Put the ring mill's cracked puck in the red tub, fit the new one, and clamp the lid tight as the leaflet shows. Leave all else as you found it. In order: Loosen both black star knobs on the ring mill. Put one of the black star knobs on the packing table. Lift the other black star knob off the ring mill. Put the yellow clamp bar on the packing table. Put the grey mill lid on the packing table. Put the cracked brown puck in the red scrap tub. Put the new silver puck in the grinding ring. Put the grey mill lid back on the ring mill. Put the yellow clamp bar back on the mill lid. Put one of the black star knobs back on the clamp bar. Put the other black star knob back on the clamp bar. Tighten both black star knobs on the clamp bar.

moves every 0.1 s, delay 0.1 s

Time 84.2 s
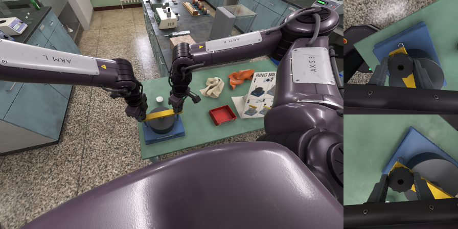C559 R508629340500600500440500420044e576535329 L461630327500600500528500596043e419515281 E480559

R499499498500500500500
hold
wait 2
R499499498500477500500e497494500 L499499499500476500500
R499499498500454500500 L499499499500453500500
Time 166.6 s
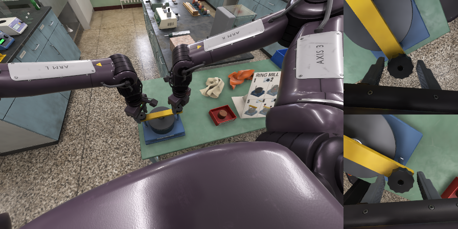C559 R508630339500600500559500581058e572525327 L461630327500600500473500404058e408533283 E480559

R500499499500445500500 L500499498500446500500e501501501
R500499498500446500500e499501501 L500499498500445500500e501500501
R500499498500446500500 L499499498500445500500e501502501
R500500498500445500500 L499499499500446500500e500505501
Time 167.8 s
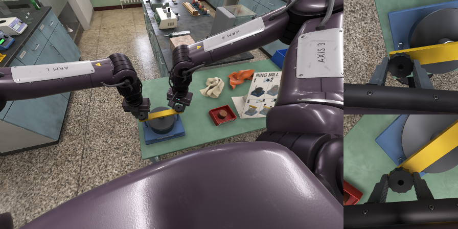C559 R508630339500600500406500535043e572523327 L461630327500600500600500500042e407536283 E480559

L501499498500501499500
R499499499500500500500
hold
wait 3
R499499499500523500500 L501499498500524499500
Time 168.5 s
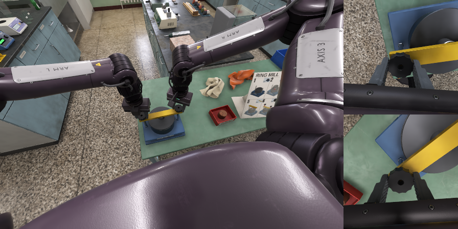C559 R508630339500600500406500535043e572523327 L461630327500600500600500500042e407536283 E480559

R499499499500547500500 L501499498500547499500e505489500
R499499499500555500500 L501500498500554499500
R499499499500555500500 L501500498500555499500
R499499499500556500500e501507502 L501500498500556500500e508486501
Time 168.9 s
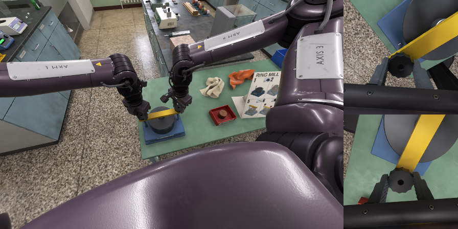C559 R508630339500600500438500578043e573526327 L461629327500600500586500449042e408532283 E480559

R499499499500555500500 L501500498500556500500
R499499499500555500500 L501500498500556499500
R499499499500555500500 L501500498500556500500e510486500
R499499499500555500500 L501500498500556500500
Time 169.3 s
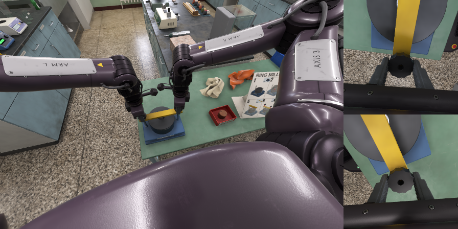C559 R508630339500600500517500599043e575530328 L461630327500600500519500402042e411526283 E480559

R499499499500554500500e499507502 L501500497500555500500
R499499499500554500500 L501500497500556500500
R499499499500555500500 L501500497500556500500e516485500
R499499499500555500500e500504501 L501500497500555500500
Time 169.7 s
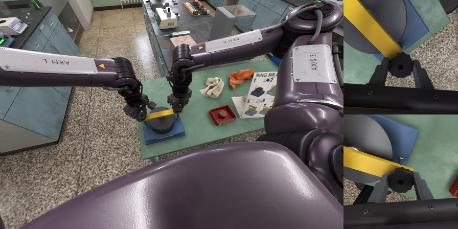C559 R508630339500600500584500554043e576534328 L461630327500600500440500420042e415520282 E480559

R499499499500555500500e496497501 L501500497500556500500e507495500
R499499499500554500500 L501500497500556500500e502502502
R499499499500554500500 L501500497500556500500e503500502
R499499499500555500500e497498501 L501500497500556500500e502501501
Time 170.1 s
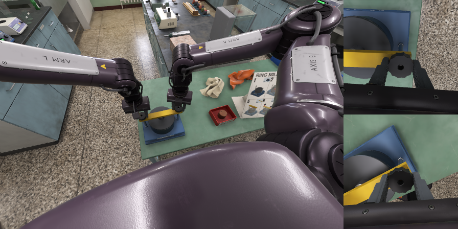C559 R508630339500600500597500474043e576534328 L461630327500600500400500490042e418516282 E480559

R500499499500555500500 L501500497500555500500e500503501
R499499498500555500500e498503501 L501500497500556500500e502501501
R499499499500554500500e498503502 L500500497500556500500e502501502
R499499499500554500500e495497501 L500500497500556500500e500503502
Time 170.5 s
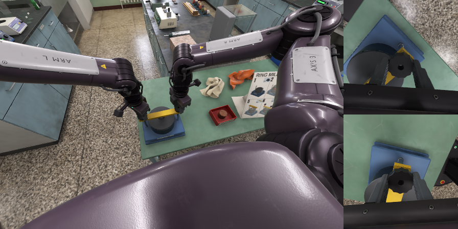C559 R509630339500600500545500411042e577535328 L461629327500600500426500567042e419515281 E480559

R499499499500555500500 L500500497500555500500e502501501
R499499499500555500500 L500500497500555500500e502501501
R499499499500555500516e496498501 L500500497500556500516e502500501
R499499499500555500500 L500500498500556500500e502500501
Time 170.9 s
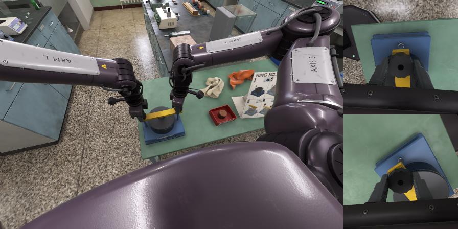C559 R508630339500600500464500407042e577535328 L461630327500600500500500600042e419515282 E480559

R499499499500551500500 L500500498500552500500
R499499499499531500500e498502501 L500499498500532500500
R500499499499511500500 L500499499500511500500
hold
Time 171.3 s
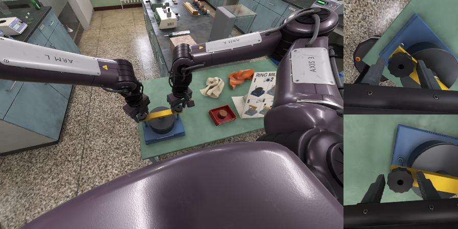C559 R508630339500600500413500450058e576535329 L461630327500600500564500577058e421513281 E480559

hold
R500500498 L499499498
hold
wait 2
R500499498500477500500 L499499499500477500500
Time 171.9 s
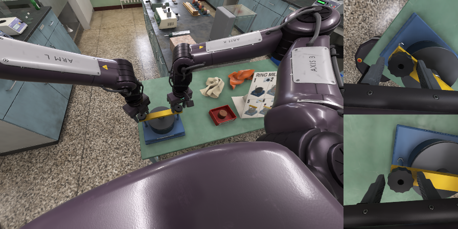C559 R508630340500600499413499452058e576535328 L461630327500600500565500576058e421513281 E480559

R500499499501454500500 L499500499500454500500
R499499499501446500500e494491500 L499500499500446500500
R499499499500445500500 L499499499501446500500
R499499499500445500500 L499499498501446500500
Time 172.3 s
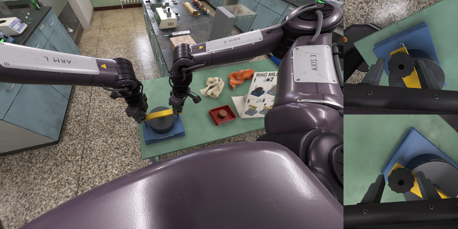C559 R508630339500600500451500413058e576533328 L461630327500600499515501599058e417518282 E480559

R500499498500446500500e494492500 L500500498500446500500
R500499498500446500500 L500500499500445500500
R500499499501446500500 L500500499500445500500
R500499499501446500500e494492500 L499499499500446500500
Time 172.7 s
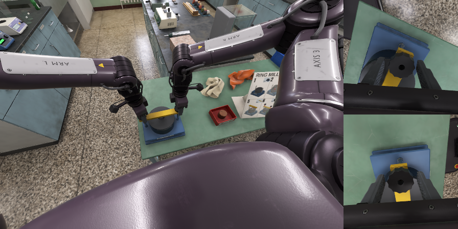C559 R508630339500600499532499405058e574529328 L461630327500600500437500578058e412525283 E480559

R499499499500445500500 L499499499500446500500
R499499499500445500500 L499500498500446500500
R500499499500446501500e498500500 L500500498500446500500e497513501
R500499498500446500500 L500499499500446500500e500505501
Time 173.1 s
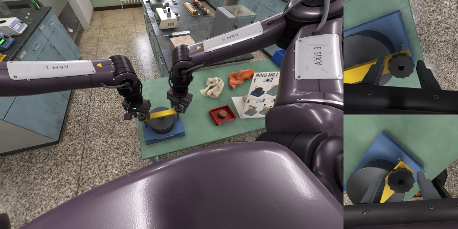C559 R508630340500600500592500460058e573526328 L461630327500600500400500506058e408532283 E480559

R500499498500446500500 L500499499500445500500e501502501
R500499499500445500500e499503501 L500499499500445500500e502500502
R500499499500445501500 L499500498500446500500e502500501
R500500499500446501500e500503501 L499500499500446500500e502500501
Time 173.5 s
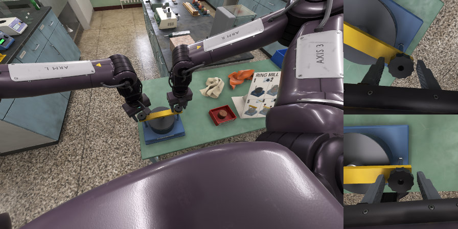C559 R508630340500600500591500541058e573525327 L461630327500600500429500430058e408533283 E480559

R500499499501446500500e498503502 L500499499500445500500e501502500
R500499498500446500500 L500499499500445500500e500504501
R499499498500445500500e498502501 L499499498499446500500e501502501
R499499499500445500500 L499499498499446500500e501501501
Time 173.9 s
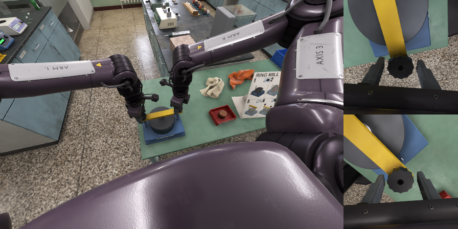C559 R508630339500600500531500595058e573525327 L461630327500600500504500400058e408533283 E480559

R500500499500446500500 L500499499500445500500e502500501
R500499499500446500500e500503501 L500500499500446500500e501501501
R500499498500445500460 L500500498500446500460e502499501
R500500499500446500460 L500499499500445500460
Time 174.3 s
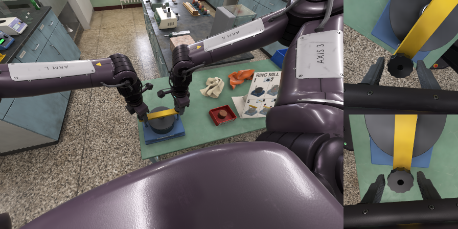C559 R508630339500600500451500587058e573525327 L461630327500600500576500436058e408533283 E480559

R499499499500450500460 L499499499500449500460
R499499499500468500500 L498500498500469500500
L499500498500490500460
R500499498500499501460 L500500498500498500490
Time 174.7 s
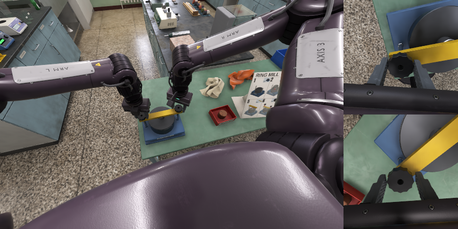C559 R508630340500600500407501536045e572523327 L461630327500600500600500498045e407536283 E480559

R500499498500500500490 L500500498500500500490
R500499498500500500490 L500500498500500500490
R500499498500500501490
hold
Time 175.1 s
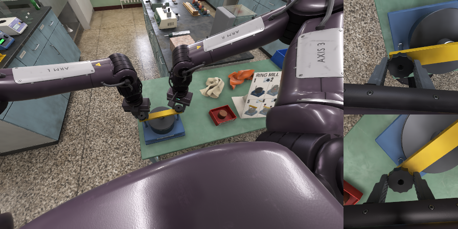C559 R508630339500600500406500535044e572523327 L461630327500600500600500500045e407536283 E480559

hold
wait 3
R500499498500523500500 L500500498500524500500e505491501
R500499498500547500500 L500500498500547500500
R500499498500555500500 L500500498500554500500
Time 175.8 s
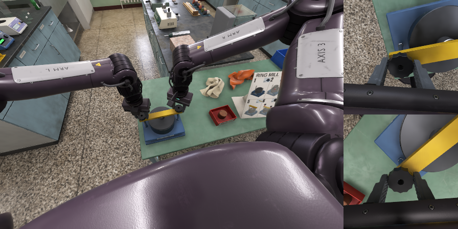C559 R509630339500600500412500547044e572524327 L461630327500600500599500486045e408535283 E480559

R500499499500555500500 L500500498500554500500e507489501
R499499499500555500500 L500500498500555500500
R499499499500554500500 L500500498500555500500e508486500
R499499499500554499500 L500500498500555500500
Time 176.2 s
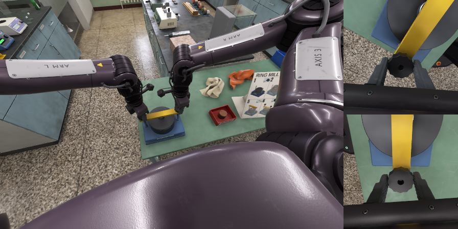C559 R508630339500600500476500597044e575529328 L461630327500600500557500418045e410529283 E480559

R499499499500555499500e499507502 L500500498500554500500e510486500
R499499499500555500500 L500500498500555500500
R500499499500555500500 L500500498500555500500
R500499499500555500500e499507502 L500500498500554500500e513486500
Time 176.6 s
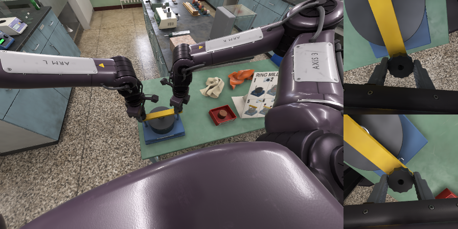C559 R508630339500600500555500583044e576532328 L461630327500600500477500403045e413522283 E480559

R500499499500555500500 L500500498500554500500
R500499499500554499500e498504502 L500500498500555500500
R500499499500554499500e496497501 L500500498500555500500e507495500
R500499499500555499500 L500500498500555500500e500503501
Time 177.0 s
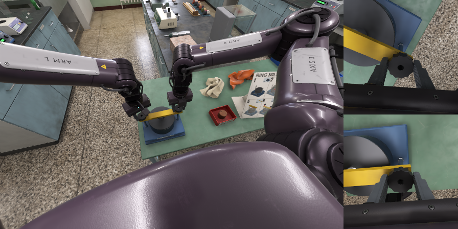C559 R508630339500600500599500515044e577535329 L461630327500600500413500452045e418516282 E480559

R500499499500555499500 L500500498500554500500e501502502
R500499499500555499500e496497501 L500500498500555500500e502501502
R500499499500555499500e495496501 L500500498500555500500e502502502
R500499499499554499500 L500500498500554500500e501502501
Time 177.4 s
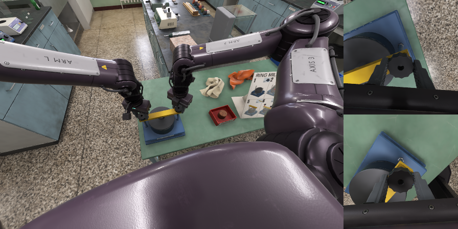C559 R508630339500600500577500437044e576535328 L461630327500600500405500533045e419516282 E480559

R500499499499554500500e498503501 L500500498500554500500e501502501
R500499499499555500500e496497501 L500500498500555500500e501502502
R500499499499555500500 L500500498500555500500e501502502
R500499499499555500500e498504501 L500500498500554500500e500503502
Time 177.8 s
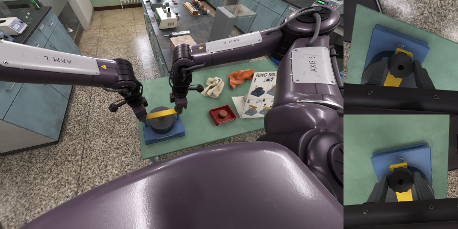C559 R508630339500600500505501400044e576535328 L461630327500600500461500592045e419515282 E480559

R500499499499555500513e497498501 L500500498500554500514e502501501
R500499499499554500500e498496500 L500500498500555500500
R500499499499550500500 L500500498500551500500
R500499498499531500500 L500500498500531500500
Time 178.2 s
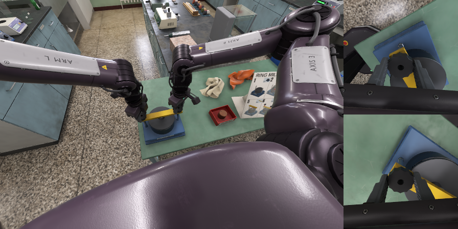C559 R508630340500600501429500429045e576534329 L461630327500600500542500591045e420514282 E480559

R500500498499511500500 L500500498500511500500
hold
hold
hold
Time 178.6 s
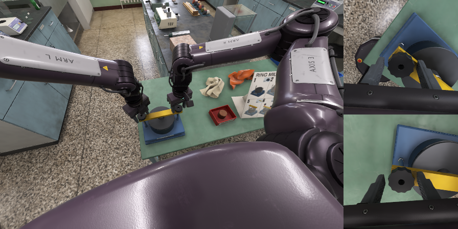C559 R508630340500600500412500452057e576535329 L461630327500600500565500576059e422512281 E480559

hold
R500499498500477500500 L500499499500477500500
R500499498500454500500e497491500 L500499499500454500500
R499499498501446500500 L499499499500445500500
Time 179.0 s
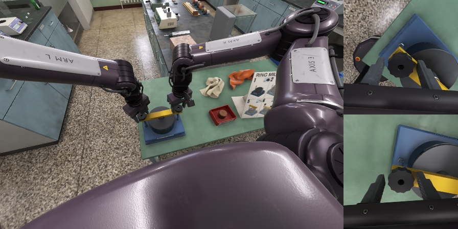C559 R508630340500600499420500440057e576535329 L461630327500600500554500584059e421513281 E480559

R499499499501445500500 L499499499500445500500
R500500499500445500500e495493500 L499500498500446500500
R500500499500446500500 L500500498500446500500
R500499499500446500500 L500499498500446500500
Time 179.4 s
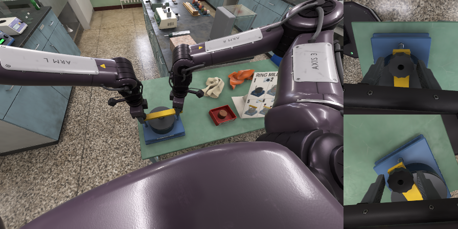C559 R508630339500600500491500400057e575532328 L461630327500600500474500597059e415520282 E480559

R499499498500445500500e494491500 L499499499500445501500
R499499498500445500500 L499500499500445501500
R500499498500446500500e494490499 L500500499500446500500
R500499499500446500500 L500500499500446500500
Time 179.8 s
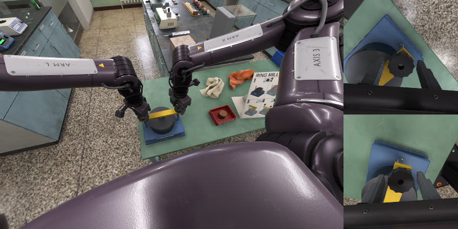C559 R508631339500600500568500426057e573528328 L461630327500600500411500546059e411527283 E480559

R499499499500445501500e498499500 L499499498500445500500
R500499499500445501500 L499499498500445500500e496512501
R500499499500446500500e498500501 L500499499500446500500e500505501
R499499498501446500500e499505502 L500499499500446501500e502502501
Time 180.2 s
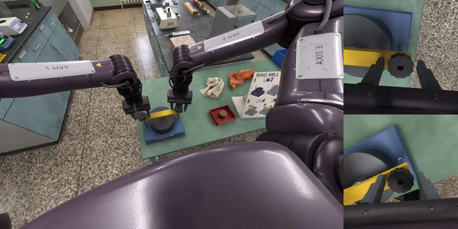C559 R509630339500600499600500501057e573525327 L461630327501600499407500464059e408533283 E480559

R500500498500446500500 L500500498500446501500e502500501
R500499499500445500500e498501501 L500499499500446500500e501501501
R499499499500445500500 L500499499500446500500e501500501
R500500498500446500500e498499501 L499500499500445500500e501501501
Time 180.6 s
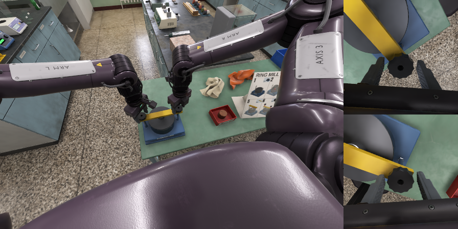C559 R508630339500600500567500574057e573526327 L461630327500600500463500407059e408533283 E480559

R500499499500446501500e500503501 L499500499500445500500e501501500
R500499498500445501500e500504501 L500499498500445500500e501502500
R500499498500445500500 L500499498500446500500e502500501
R500499499500445500500e498502501 L500499498500446500500e502500501
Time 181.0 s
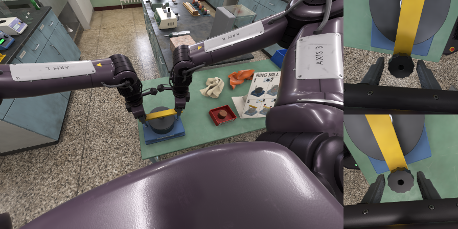C559 R508630339500600500490500600057e573526327 L461630327500600500544500410059e408533283 E480559

R499499499500446500460 L499499499500446500460e501502501
R499500499500446500460 L500499499500445500460
R499499499500449500460 L500499499500449500460e498509501
R500499498500469500500 L499500498500469500500
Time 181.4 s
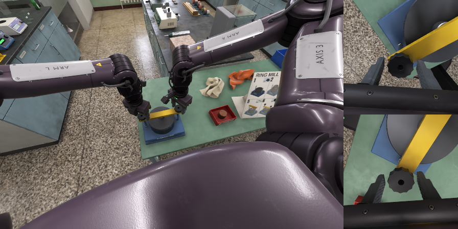C559 R508630339500600500419500559057e572525327 L461630327500600500596500472059e407535283 E480559

R500499498500489500460 L499499499500489500460
R500499498500498500490 L500500498500498500490
R500499498500500500490 L500500498500500500490
R500499498500501500490 L500500498500501500490
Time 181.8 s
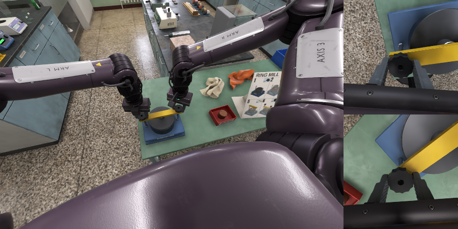C559 R508630339500600500406500534042e571523327 L461630327500600500600500501042e407536283 E480559

hold
hold
hold
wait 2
R500499498500521500500 L500500498500522500500
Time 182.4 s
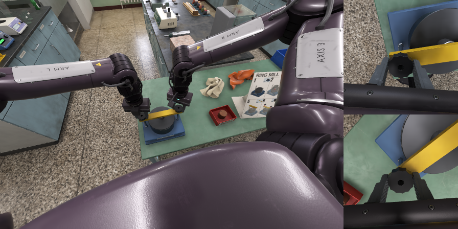C559 R508630339500600500406500535042e572523327 L461630327500600500600500500042e407536283 E480559

R500499498500542500500 L500500498500544500500
R500499499500548500500 L500500498500552499500e505488500
R500499499500549500500 L500500498500552499500
R500499499500550500500 L500500498500552499500
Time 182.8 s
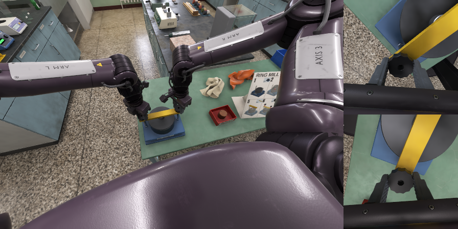C559 R508630339500600500442500581042e573526327 L461630327500600500581500441042e408532283 E480559

R500499498500550500500 L500500498500552499500e507487500
R500499498500549500500 L500500499500552499500
R500499498500549499500 L500500499500552499500
R500499498500549499500e500506502 L500500499500552499500
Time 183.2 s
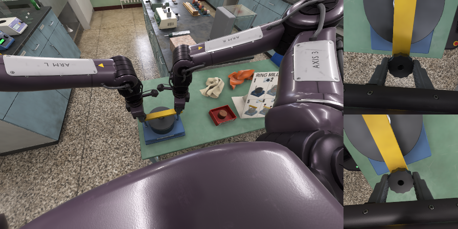C559 R508631339500600500513500599042e575531328 L461630327500600500514500401042e411526283 E480559

R500499498500549499500 L500500499500552500500
R500499498500549499500 L500500499500552500500e512486500
R500499498500550500500 L500500499500552500500
R500499498500550500500 L500500499500552500500
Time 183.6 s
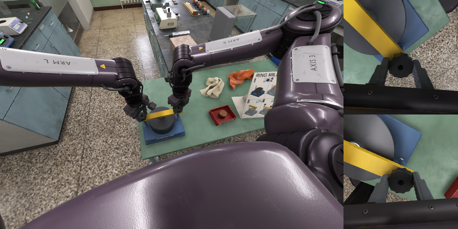C559 R508631340500600500578500563042e576534328 L461630327500600500439500420042e415520282 E480559

R500499498500549500500e499504501 L500500499500553500500
R500499497500549500500e496495501 L500500499500552500500e507495500
R500499497499549500500 L500500499500552500500e502502502
R500499497499549500500 L500500499500552500500e502502502
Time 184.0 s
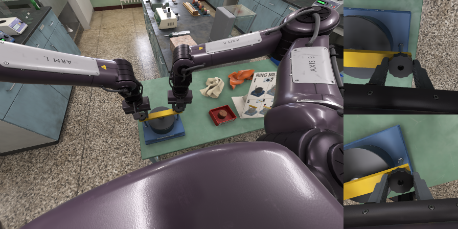C559 R508631340500600500600500493042e576535329 L461630327500600500401500488042e419516282 E480559

R500499497499549500500e497502501 L500500499500552500500e502502502
R500499497499549500500e495495501 L500500499500552500500e501503502
R499499498499550500500 L500500499500552500500e501503502
R499499498499550500500 L501500499500552500500e501503502
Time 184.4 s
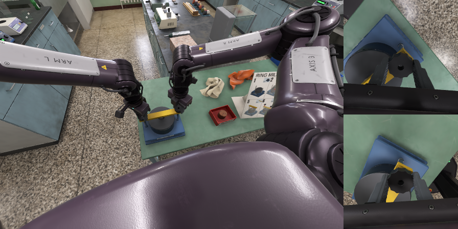C559 R509631339500600500568500426042e576535328 L461630327500600500422500563042e419516282 E480559

R499499498499549500500e498503501 L501500499500553500500e501503502
R499499498499549500500e496496501 L501500499500553500500e503501501
R499499498499548500500 L501500499500551500500e501502501
R499499498499544500500 L501500499500545500500
